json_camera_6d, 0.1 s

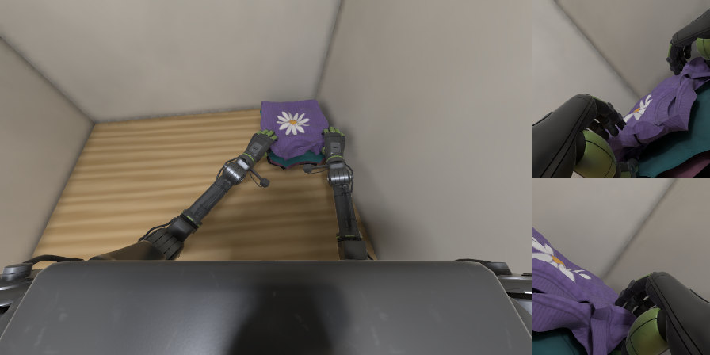R 242 -157 747, 5 -30 95, 6 -95 -30, 42, tips 15 18 124, 21 75 125, 4 75 125, -13 75 122, -27 77 109. L 23 -132 727, 37 -20 91, -42 83 36, 41, tips 15 -19 124, 21 -75 125, 4 -75 125, -13 -75 122, -28 -78 110. Base. Head 0 60. Camera 647, 0 -50 -87
{"right": {"position": [0.242, -0.157, 0.747], "rotation": [-0.997, -0.074, 0.028, 0.062, -0.952, -0.300], "gripper": 0.042, "thumb": [0.015, 0.018, 0.124], "index": [0.021, 0.075, 0.125], "middle": [0.004, 0.075, 0.125], "ring": [-0.013, 0.075, 0.122], "little": [-0.027, 0.077, 0.109]}, "left": {"position": [0.023, -0.132, 0.727], "rotation": [0.829, 0.515, -0.219, -0.423, 0.832, 0.358], "gripper": 0.041, "thumb": [0.015, -0.019, 0.124], "index": [0.021, -0.075, 0.125], "middle": [0.004, -0.075, 0.125], "ring": [-0.013, -0.075, 0.122], "little": [-0.028, -0.078, 0.110]}, "base": [0.000, 0.000, 0.000], "head": [-0.001, 1.046]}

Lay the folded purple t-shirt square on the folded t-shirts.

{"right": {"position": [0.242, -0.153, 0.744], "rotation": [-0.997, -0.074, 0.028, 0.062, -0.952, -0.300], "gripper": 0.046, "thumb": [0.015, 0.015, 0.125], "index": [0.021, 0.077, 0.125], "middle": [0.004, 0.077, 0.125], "ring": [-0.013, 0.077, 0.122], "little": [-0.027, 0.079, 0.109]}, "left": {"position": [0.020, -0.128, 0.725], "rotation": [0.829, 0.515, -0.219, -0.423, 0.832, 0.358], "gripper": 0.044, "thumb": [0.015, -0.017, 0.124], "index": [0.021, -0.077, 0.125], "middle": [0.004, -0.077, 0.125], "ring": [-0.013, -0.077, 0.122], "little": [-0.028, -0.078, 0.109]}, "base": [0.000, 0.000, 0.000], "head": [-0.003, 1.045]}
